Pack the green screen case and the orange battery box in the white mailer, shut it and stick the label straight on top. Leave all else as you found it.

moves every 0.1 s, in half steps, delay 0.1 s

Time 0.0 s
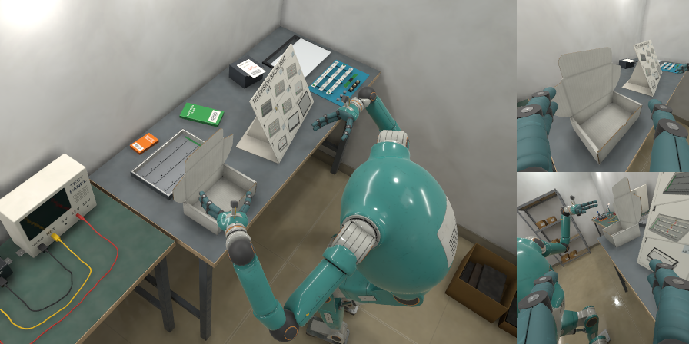C550 R597804572433523429437533570126t500425646i512574647m488574647e685848605 L501785469477521595597509521126t500575645i512426647m488426647e551832388

hold
R500496500e506492500 L500496500
R500486500e514476502 L500486500e502484496
R502474500e520458505 L502472500e504470494
R502462500e520448505 L502460498e504458494
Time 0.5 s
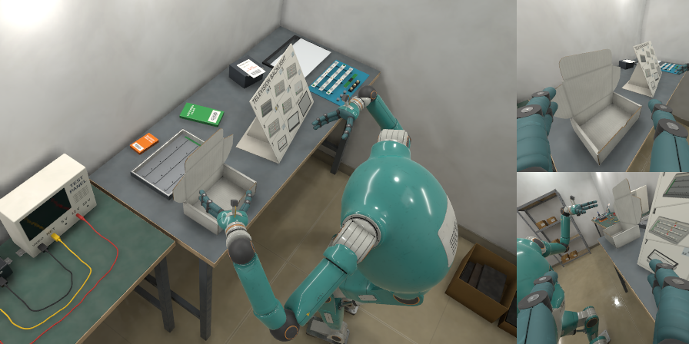C550 R597801572433523429437533570126t500425646i512574647m488574647e687843606 L501781469477521595597509521126t500575645i512426647m488426647e551828388

R500452500500500502500e516440506 L500450498500500502500e502450494
R500444500e512436512 L500442500e500444494
R500448500e508444508 L502448500e500448496
R500456500e506450502 L502456500e504454498
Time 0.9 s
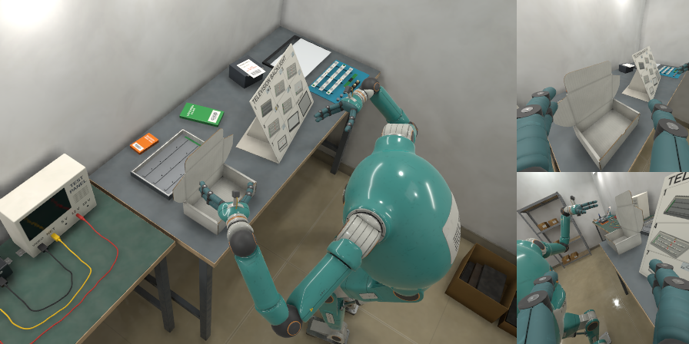C550 R597791572433523429436532570126t500425646i512574647m488574647e689833607 L502771469477521595597510521126t500575645i512426647m488426647e551820387

R500456500e506452500 L500456500e504454498
R502454500e506450502 L500454500e504452498
R502456500e506452500 L500454500e506454498
R500458498502500502500e506452498 L500456500502500502500e508454498
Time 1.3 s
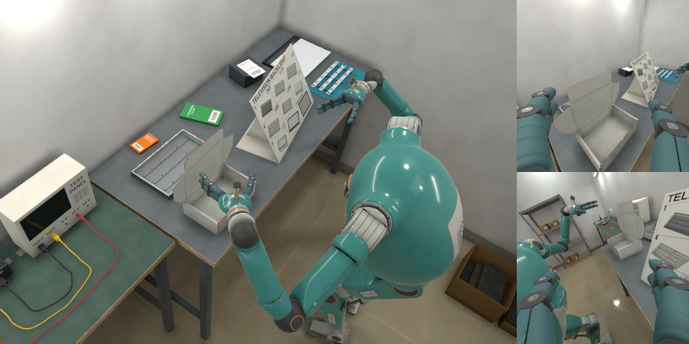C550 R598781572433523429436532570126t500425646i512574647m488574647e691822608 L502761469477521595597510521126t500575645i512426647m488426647e552809386

R500456500e506450498 L500456498e510452498
R500456500e508450498 L502456498e510452498
R500456500e508448498 L502456500e510448498
R500458500e508448498 L500458500e510446498
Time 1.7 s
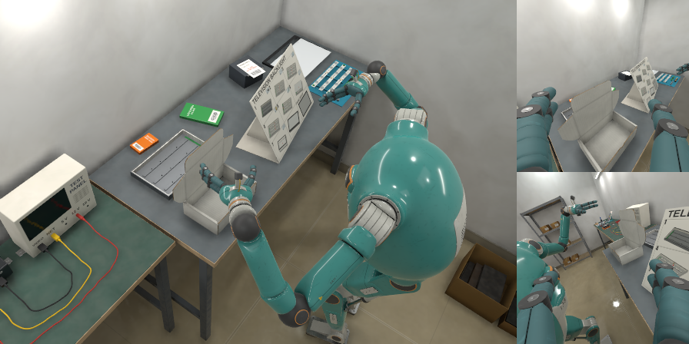C550 R598771572433522429436531571126t500425646i512574647m488574647e692811608 L502750469477520595597510521126t500575645i512426647m488426647e553798386

R500462500e510450496 L498464500498500498500e512450498
R498474500498500498500e512456492 L496478502e518458498
R498488500498500496500e512468492 L496494502498498498500e518472496
R498502502e508484496 L494506502e510488496
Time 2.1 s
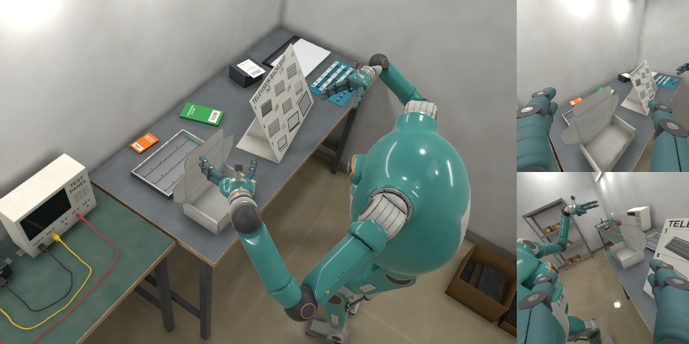C550 R597764572433523429436532570126t500425646i512574647m488574647e694799607 L502744469477521595597510521126t500575645i512426647m488426647e557786386

L496508500500500498500
L500498500
hold
hold
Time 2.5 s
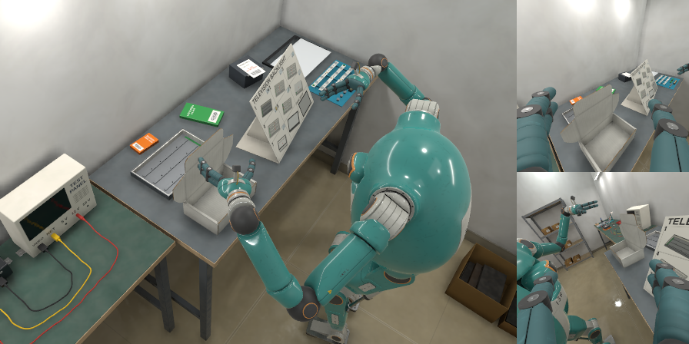C550 R597765572433523429437533570126t500425646i512574647m488574647e695798607 L501745469477521595597509521126t500575645i512426647m488426647e558787386

B500500502
B503498509
B507494522
B511491537
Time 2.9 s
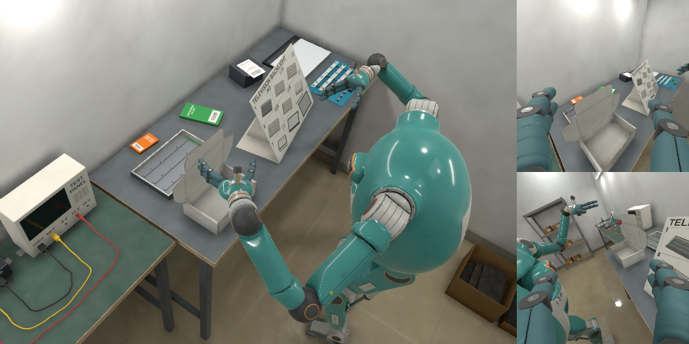C550 R594765572435523427435532568126t500425646i512574647m488574647e690798610 L501745466474521594597509524126t500575645i512426647m488426647e560787384

B515488550
B519486560
B521485568
B522484572
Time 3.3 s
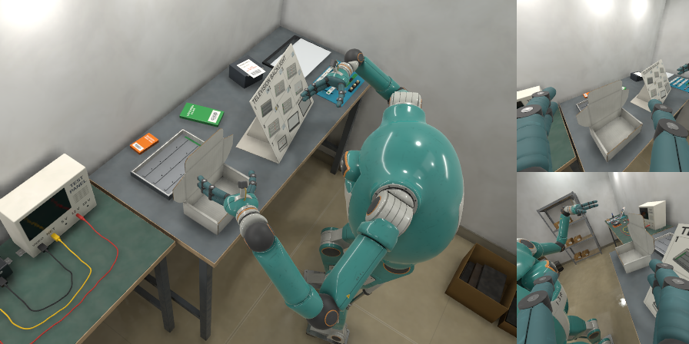C550 R578765571447523419425533558126t500425646i512574647m488574647e672798620 L502745452461521590592509538126t500575645i512426647m488426647e570787381

B523483574
B522484572
B521485568
B519486560
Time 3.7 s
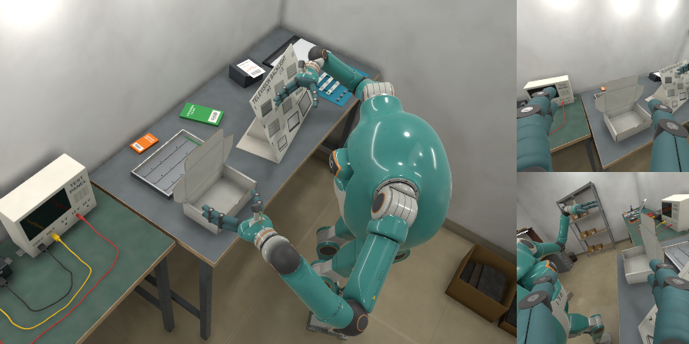C550 R555765564466523409414533540126t500425646i512574647m488574647e636798633 L506745432442521579581509557126t500575645i512426647m488426647e589787377

B515488550
B511491539
B507494525
B503498511
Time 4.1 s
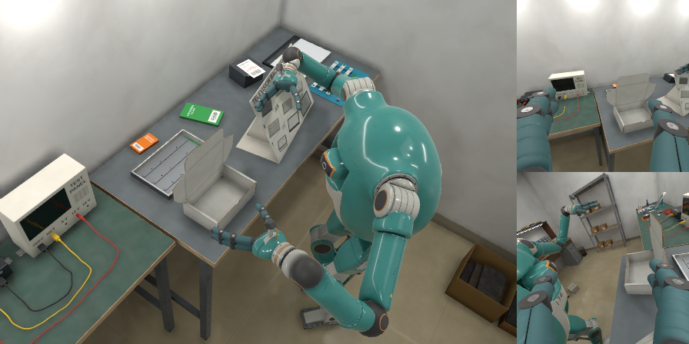C550 R540765557480523405409533527126t500425646i512574647m488574647e606798637 L512745419431521570572509569126t500575645i512426647m488426647e604787377

hold
hold
hold
hold
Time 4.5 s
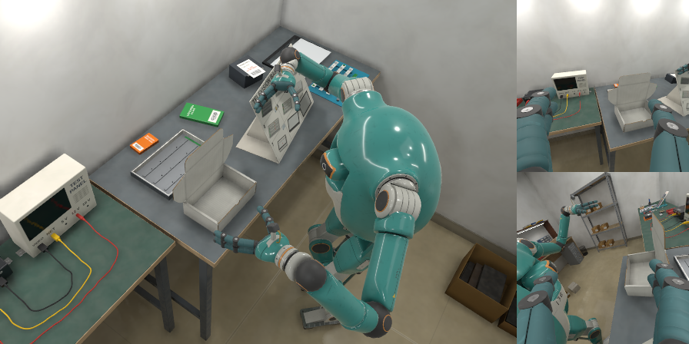C550 R541765557480523405409533527126t500425646i512574647m488574647e606798637 L513745418431521569572509569126t500575645i512426647m488426647e604787377

hold
hold
hold
R494488502502504504500t500505500i500495500m500495500 L500500500
R484474508506510508500t500509500i500491500m500491500
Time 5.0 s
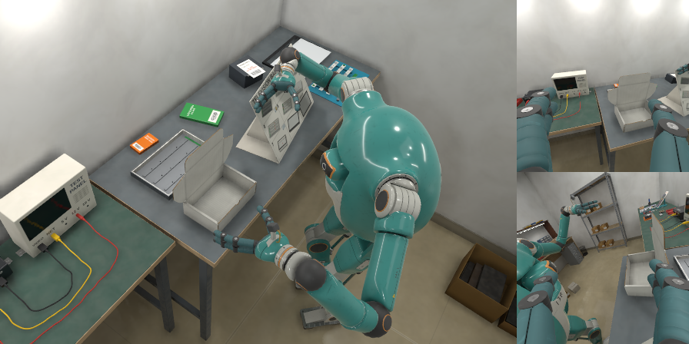C550 R540765557480523405409533527126t500425646i512574647m488574647e606798637 L512745419431521569572509569126t500575645i512426647m488426647e604786377

R464458515512522512500t500510500i500491500m500491500
R443450524516534516500t500507502i500495501m500495501
R425464536516542514500t500499500i500499500m500499500
R411488548516546510500t500500499i500497499m500497499
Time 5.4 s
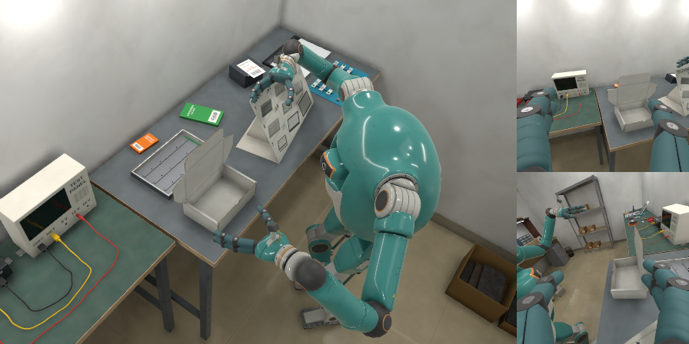C550 R533757560464528411412522543112t500435646i512564647m488564647e602790641 L512745419431521569572509569126t500575645i512426647m488426647e604787377

R404514555514546506500
R404532557512546500500t500503499
R408548560510544494500t500510501i500493501m500493501
R414556562508542490500t500502500i500501500m500501500
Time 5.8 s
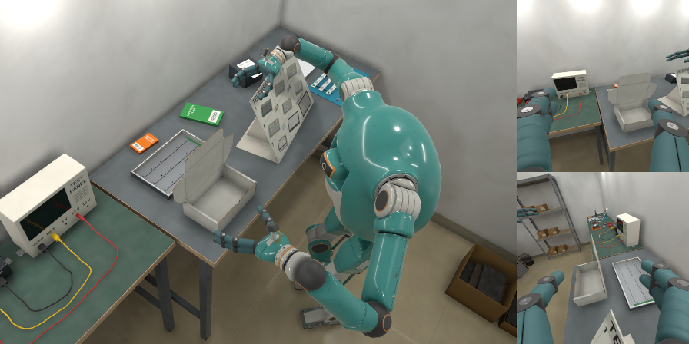C550 R512758572436534431431512571109t500435645i512561646m488561646e602781645 L512745419431521569572509569126t500575645i512426647m488426647e604787377

R418562564508542486500i500501500m500501500
R422564566508544482500
R428566570509544476500
R432566572509544472500
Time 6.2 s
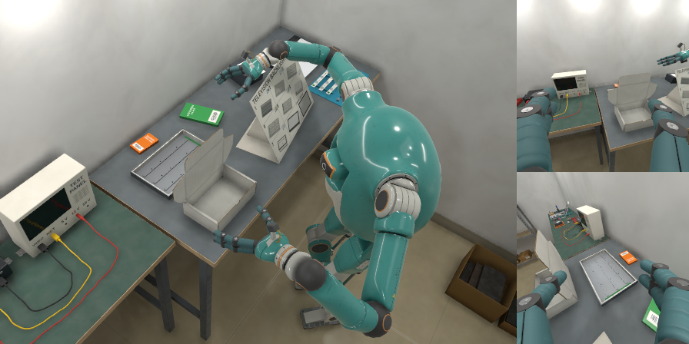C550 R493770586422544456457513590106t500438646i512561647m488561647e599774647 L512745419431521569572509569126t500575645i512426647m488426647e604787377

R440560570511542470500
R450554567511540468500
R462544565513538466500
R470534565513536466500
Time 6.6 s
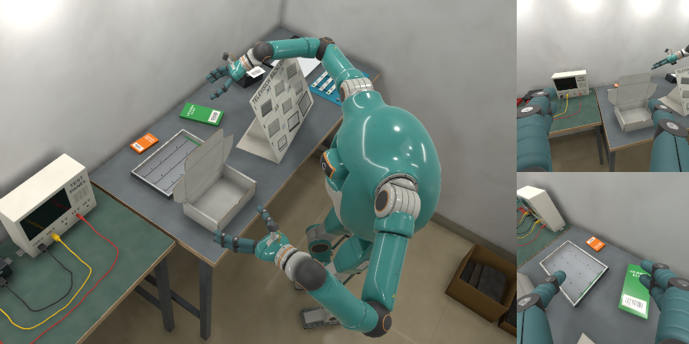C550 R480783602424563484490512599106t500438645i512561647m488561647e589763646 L512745419431521569572509569126t500575645i512426647m488426647e604786377

R478522561515534464500
R486516558515532464500
R495506544513524470500
R499502526509516480500
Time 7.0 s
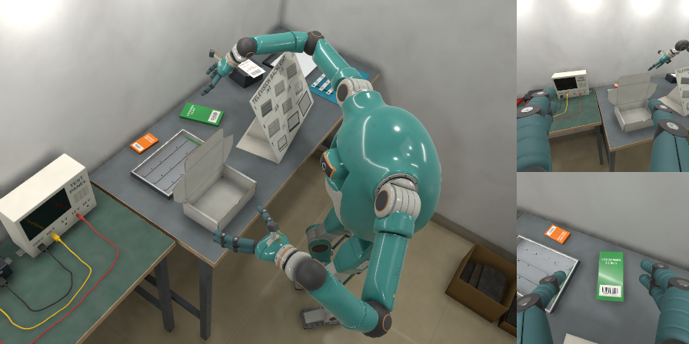C550 R476789616442581509518501598107t500438645i512561647m488561647e576757642 L512745419431521569572509569126t500575645i512426647m488426647e604786377

R500500512504508490500
hold
R500500500
hold
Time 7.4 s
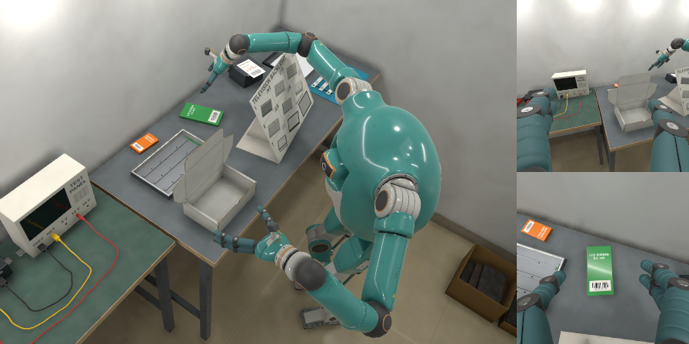C550 R476790620451586516525496597107t500438645i512561647m488561647e571757640 L512745419431521569572509569126t500575645i512426647m488426647e604786377

hold
Re504474502
Re508452504
Re508446502
Re506454500
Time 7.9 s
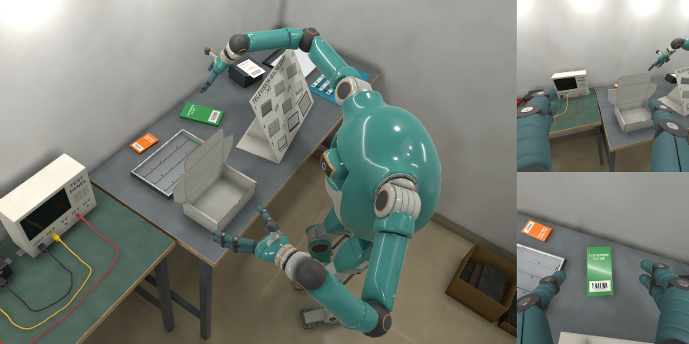C550 R476790620451586516525496597107t500438645i512561647m488561647e572752641 L512745419431521569572509569126t500575645i512426647m488426647e604786377

Re504458498
Re500464496
Re500468496
Re500472498
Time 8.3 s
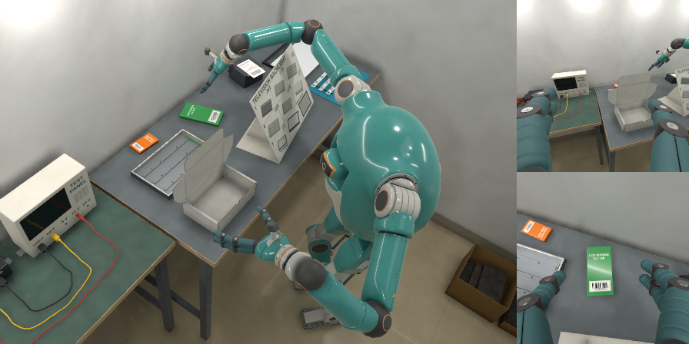C550 R476790620451586516525496597107t500438645i512561647m488561647e573741640 L512745419431521569572509569126t500575645i512426647m488426647e604787377

Re498474496
Re498474494
Re496476496
R500500500502500500500e498468492 Le500500500
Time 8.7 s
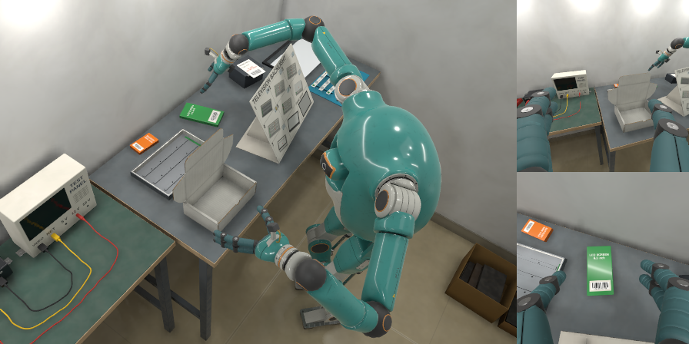C550 R476790620451586516525496597107t500438645i512561647m488561647e573739640 L512745419431521569572509569126t500575645i512426647m488426647e604786377

Re498460490
R500496502
Re500482494
hold
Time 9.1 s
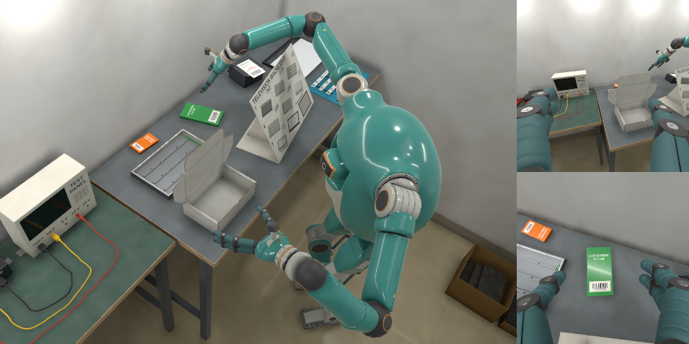C550 R476790620451585517525496597107t500438645i512561647m488561647e573733639 L512745418431521569572509569126t500575645i512426647m488426647e604786377

R500496500e500482494
Re498480492
hold
R500500500e500486494
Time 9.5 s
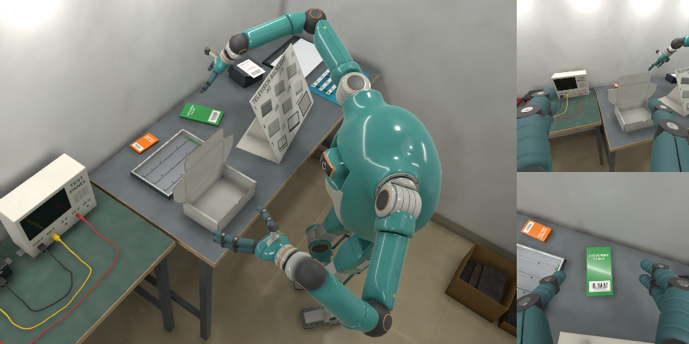C550 R476790620451586517525496597107t500438645i512561647m488561647e573729638 L512745419431521569572509569126t500575645i512426647m488426647e604786377

Re502480494
R500498502e498480492
Re498486494
hold
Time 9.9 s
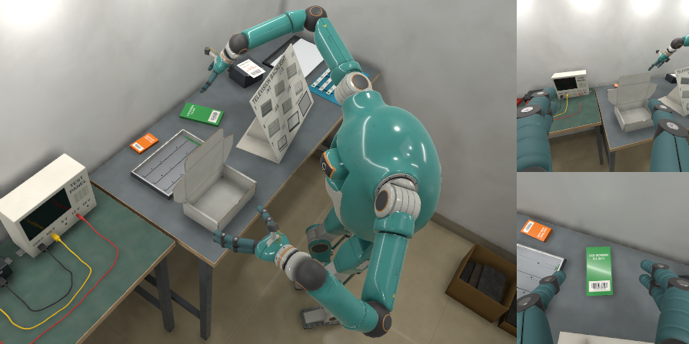C550 R476790620451586516525496597107t500438645i512561647m488561647e572726636 L512745419431521569572509569126t500575645i512426647m488426647e604787377

hold
hold
hold
hold
R498510500
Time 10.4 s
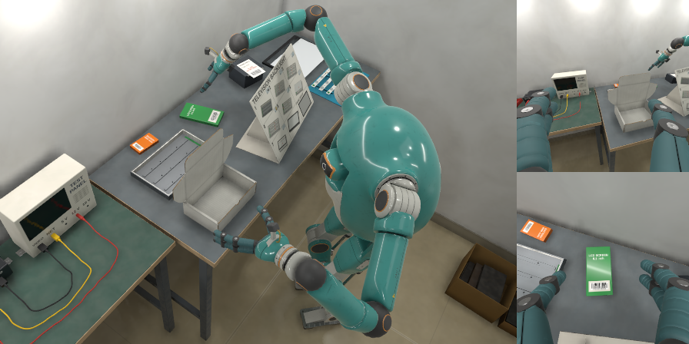C550 R476790620451586516525496597107t500438645i512561647m488561647e572725636 L512745419431521569572509569126t500575645i512426647m488426647e604787377

R498524498
R494544496
R492562494
R492570494e470504485
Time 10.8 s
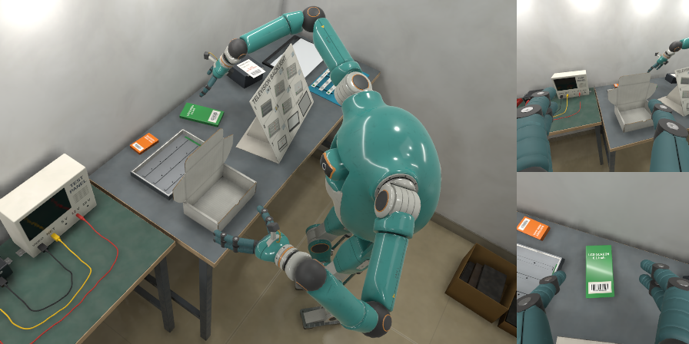C550 R475797620451586516525496597107t500438645i512561647m488561647e571726635 L512745419431521569572509569126t500575645i512426647m488426647e604787377

R492568494e470508487
R494548494e476510489
R498534496
R498514498
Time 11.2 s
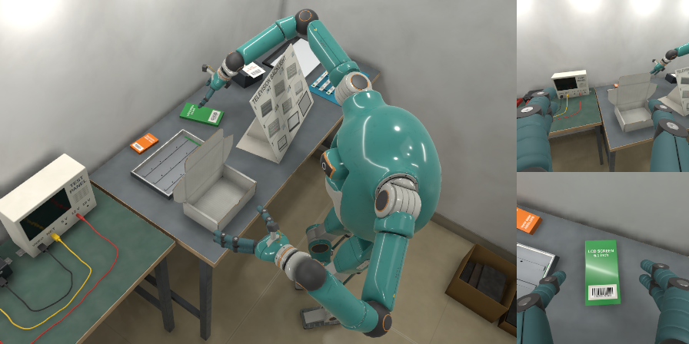C550 R473810619451586517526496597107t500438645i512561647m488561647e565728633 L512745419431521569572509569126t500575645i512426647m488426647e604786377

hold
R500500500
hold
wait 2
R498510502500502496500
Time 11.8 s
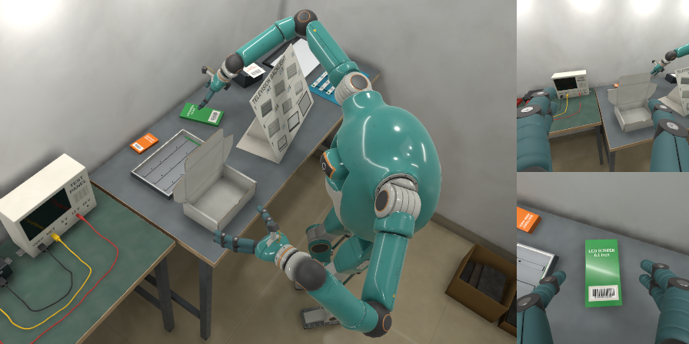C550 R473811618451586516525496597107t500438645i512561647m488561647e564728632 L512745419431521569572509569126t500575645i512426647m488426647e604786377

R492526504498502492500
R486548504496500488500
R482562504496500484500
R486566504496500484500
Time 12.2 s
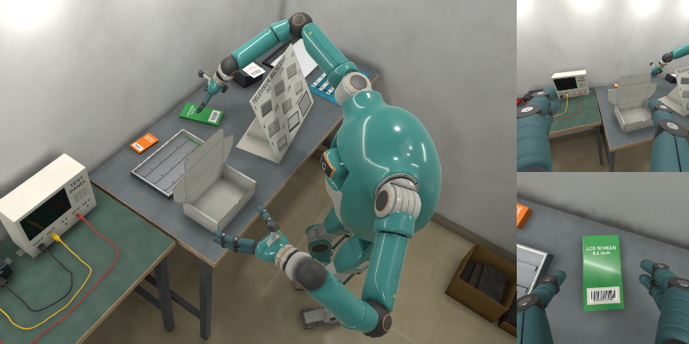C550 R471818619457589515526496597107t500438645i512561647m488561647e559730630 L512745419431521569572509569126t500575645i512426647m488426647e604786377

R490562502498500490500
R496556502498500496500
R500548502t500505500i500495500m500495500e482516488
R502534502t500512500i500488500m500488500
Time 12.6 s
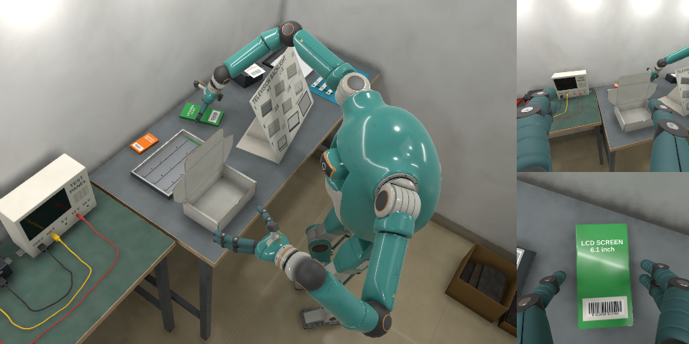C550 R469831619463592513526496597106t500438645i512561647m488561647e552737626 L512745419431521569572509569126t500575645i512426647m488426647e604786377

R500522498t500512500i500488500m500488500
R500512500t500509500i500488500m500488500
Rt500505500i500495500m500500501
Rt500497501i500497501m500497501
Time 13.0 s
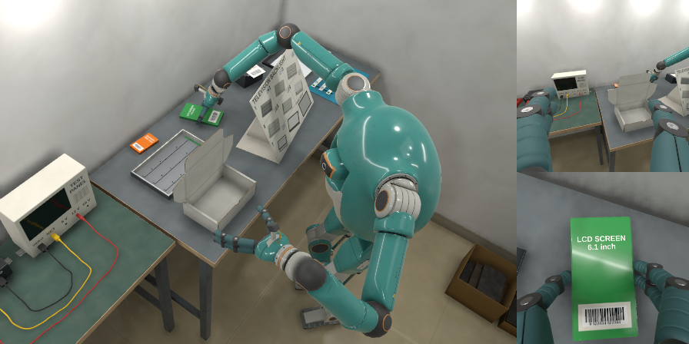C550 R469835620463592513526496597086t500447645i512550646m488551646e550738624 L512745419431521569572509569126t500575645i512426647m488426647e604786377

Rt500502501i500494500m500493500
Rt500507501i500491500m500489500
Rt500508501m500491500
Rt500513500i500488500m500488500
Rt500514500
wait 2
R500492498 L498504504508500496500t500492500i500509500m500509500
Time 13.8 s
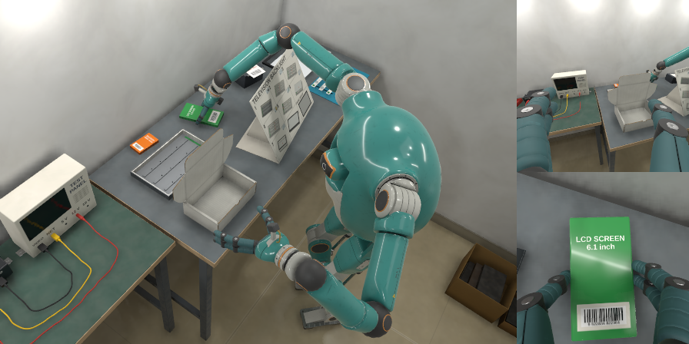C550 R469835620463592513526496597084t500447646i512548646m488549647e550738624 L512745419431521569572509569126t500575645i512426647m488426647e604787377

R500480498 L496510510520502491500t500488500i500512500m500512500
R498460500 L492518518539504481500t500489500i500511500m500511500
R500448500i500493500m500487499 L489522524555506475500t500491499i500511499m500511499
R498438496 L487522526567506470500t500493500i500511500m500511500
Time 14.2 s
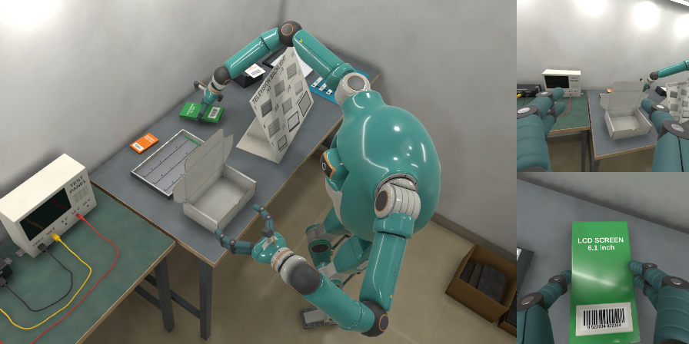C550 R469829619463592513525496597082t500448646i512543646m488550647e551737625 L511747422434513574573487567108t500564646i512438647m488438647e604790379

R500432494500498500500 L483520522573504466500t500494500i500511500m500511500
R500426482500492502500 L482514517573504464500t500494500i500512500m500512500
R503424470498488502500 L480508513573506464500t500493500i500512500m500512500
R505424454496484504500e524470511 L478504507573506466500t500493500i500512500m500512500
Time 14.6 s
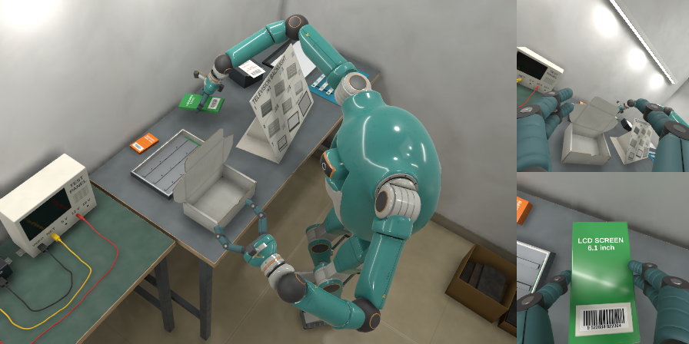C550 R469814617462592512522496598082t500448646i512543646m488550647e556731628 L508750426437488577565438544087t500556646i512452647m488452647e603802386

R510426444496480504500e524472509 L476504501573506464500t500492500i500512500m500512500
R514428436496478504500e522476507 L472502497573506464500t500491500i500505500m500505500e504518518
R516430436496478504500 L470500495571506462500t500491500i500505500m500505500e499528526
R520436435496478504500 L466506491571506462500t500491500i500503500m500503500e495530528
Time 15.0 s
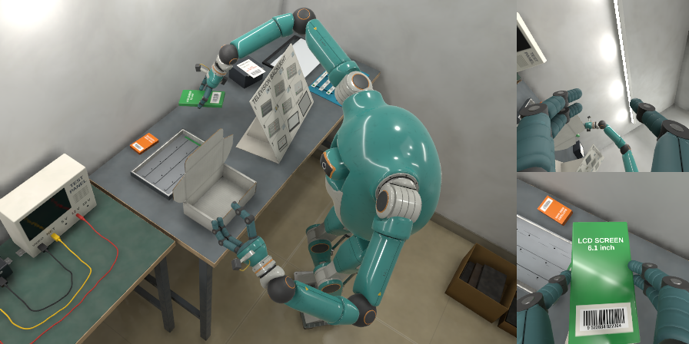C550 R472798604458591503507500600082t500448646i512543646m488550647e561725630 L502750426434465567545411498066t500546646i512463647m488463647e603809393

R520430433496478506500 L466500491573508464500t500491500
R526434431496478504500 L462506489571510462500t500497500i500504500m500504500
R530438431496478504500 L460512487571510460500t500487498i500512498m500512498
R532440429498478504500 L458514489571510460500t500496499i500503499m500503499
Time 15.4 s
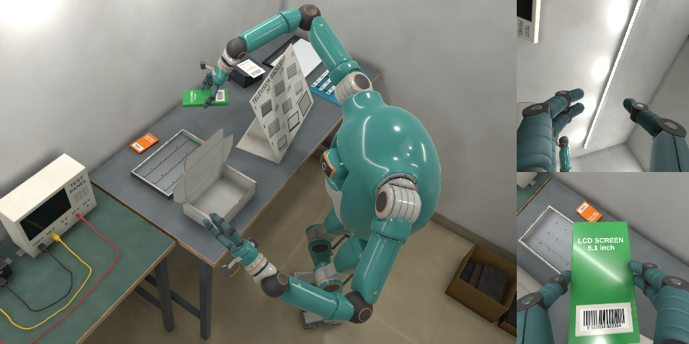C550 R477784589455589494490502600082t500448646i512543646m488550647e565722631 L494751424426454549517416448055t500538646i512466647m488466647e603813397

R534442429498478504500 L458518491571510460500t500498500i500498500m500498500
R536446429498478504500 L456522493569510460500
R538448427498478504500e504478492 L454526495569512460500
R540452425498478502500 L454530499569512458500
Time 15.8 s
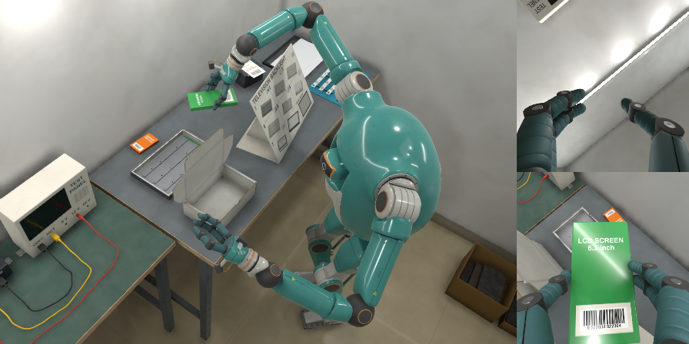C550 R485772573453587485474503597082t500448646i512543646m488550647e567719631 L484755422416457532491454412050t500534645i512467646m488467646e602809393

R540456423500478502500 L456536503569510456500
R542462423500478502500 L458540507567510456500
R546466423500478502500 L460544511567510454500
R548472421500478502500 L462546515567508452500
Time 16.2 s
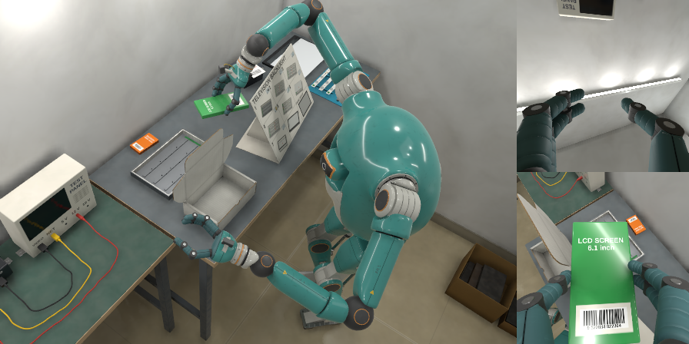C550 R494762556454586477458502591082t500448646i512543646m488550647e566715628 L474763423406473520476509403051t500535646i512466646m488466646e598800386

R548478419502478502500e483474474 L465548521565508452500
R546490417502476502500e479472467 L469550525565506452500
R546500415502476502500 L475550527563506450500
R542518417504476500500 L481552531563506448500
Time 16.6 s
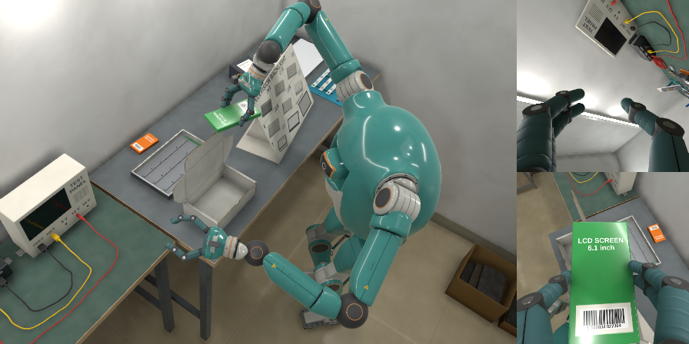C550 R504759538457586471443499582082t500448646i512543646m488550647e562710623 L467774427402498518484561423051t500535646i512466646m488466646e591790384

R538534421504476500500 L487550534562504446500
R528552427504478498500 L493550538560502444500
R518564434506480498500e454498445 L499544538560500444500
R510576444506482496500e454504443 L507540540560498444500
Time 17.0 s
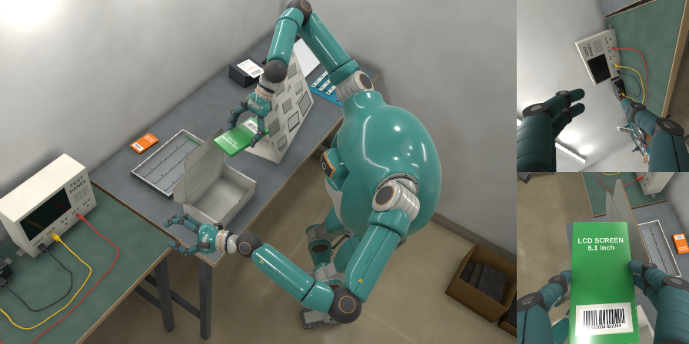C550 R512769519463587468429496570082t500448646i512543646m488550647e551707609 L464787436409531528520591464051t500535646i512466646m488466646e582780383

R503582452506484496500 L513538542558496442500
R493584462504486496500 L519528543556496440500
R487590470504488496500 L523524543556496440500
R483590476504490496500e459538459 L525516543556494440500
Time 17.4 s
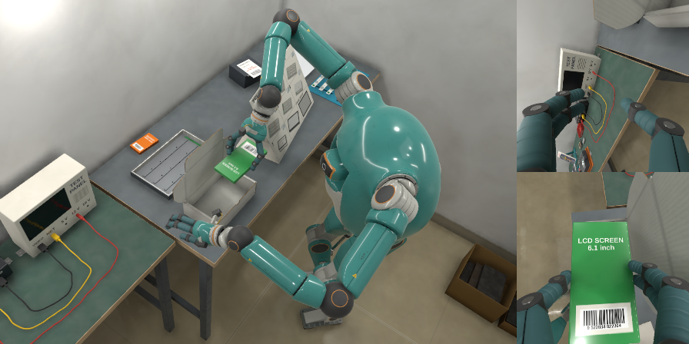C550 R511786511469590468422496563082t500448646i512543646m488550647e543710601 L468794444424551541555584498051t500535646i512466646m488466646e578777385

R481588479504490496500e463540459 L529506541556494440500
R478580485504492498500e469540467 L531496539554494439500
R478574491504494496500e473542473 L531492535554494437500
R482550494502496498500e483528482 L527478533550496441500
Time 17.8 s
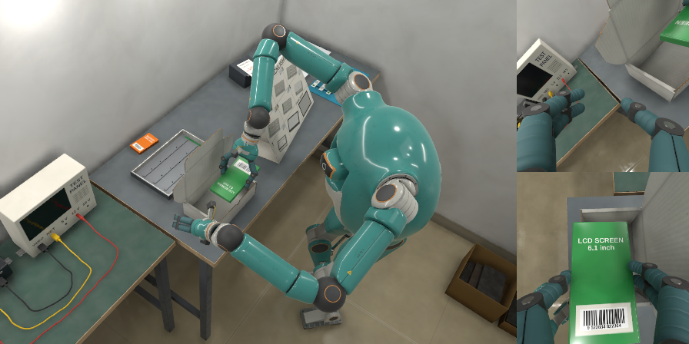C550 R507805507474592470418496558082t500448646i512543646m488550647e534719592 L475795453448560561585545529051t500535646i512466646m488466646e573777388

R490532496 L525476527545496449500
R496516498500498500500 L519480519533498463500
L512486508521498477500
L504492506510500488500
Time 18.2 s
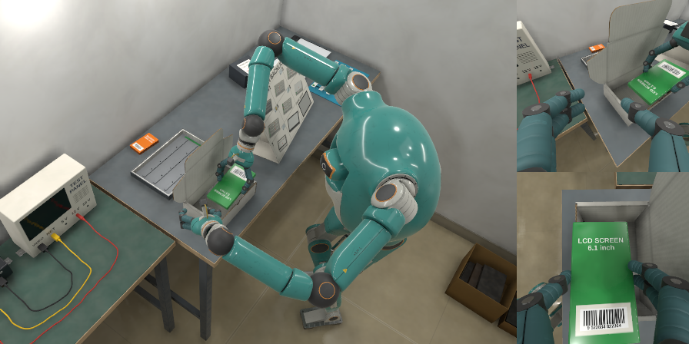C550 R504811506475592470417496556082t500448646i512543646m488550647e532724589 L480791458466554577592504538051t500535646i512466646m488466646e569778392

hold
L500500500
hold
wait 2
R494508498498500502500
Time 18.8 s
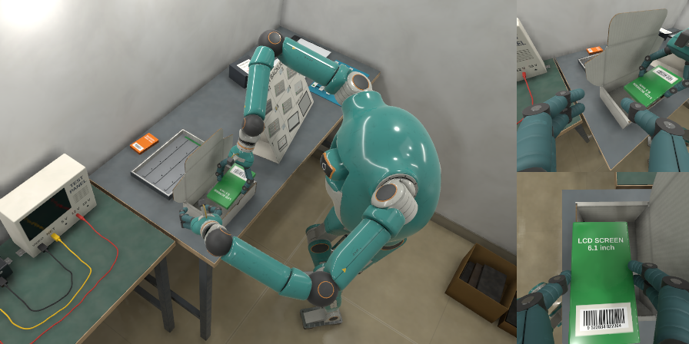C550 R504811506475592470417496556082t500448646i512543646m488550647e532724589 L480790459467553578592500538051t500535646i512466646m488466646e569778392

R484518496496500504500
R472532493492500506500
R464542489488500508500
R472550491490500506500
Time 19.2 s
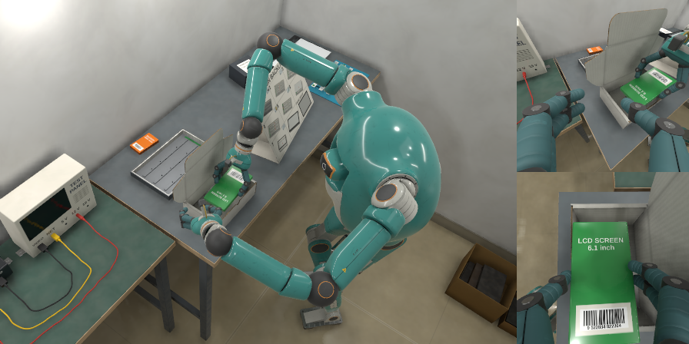C550 R501814505472590467417495556082t500448646i512543646m488550647e531728589 L480790459467553578592500538051t500535646i512466646m488466646e569778392

R480550495494498504500
R488550500e492532494
R494550502e492530490
R498542502e494528494
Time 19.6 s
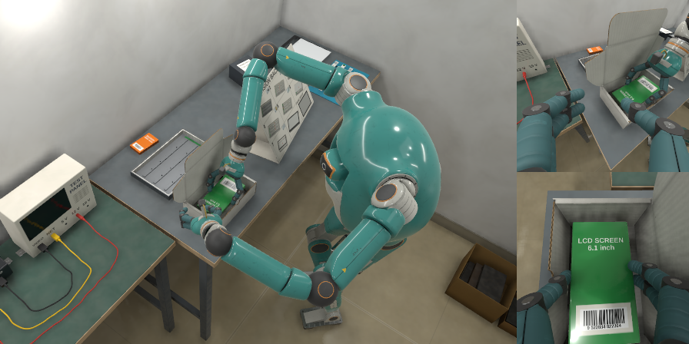C550 R496825504470588462417496556082t500448646i512543646m488550647e528737588 L480790459467553578592500538051t500535646i512466646m488466646e569778392

R500534502e496524498
R500522502e498518498
R502520500t500508500i500497500m500490500e498514498
Rt500503500i500499500m500497500e498508498
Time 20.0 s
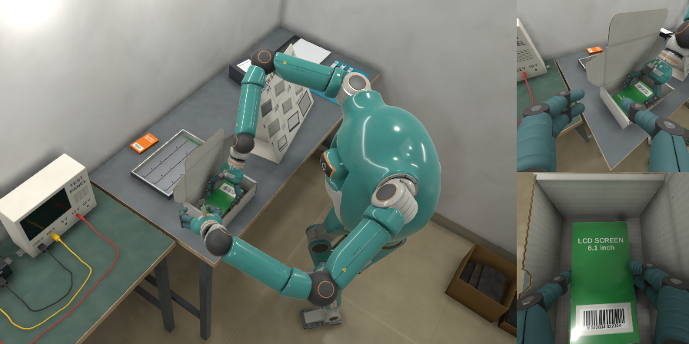C550 R495833505470588462417496556082t500448646i512543646m488550647e527742587 L480790459467553578592500538051t500535646i512466646m488466646e569778392

R500504500t500499500i500501500m500501500
Rt500498500i500502500m500502500
Rt500497500i500504500m500503500
Rt500496500i500506501m500504500
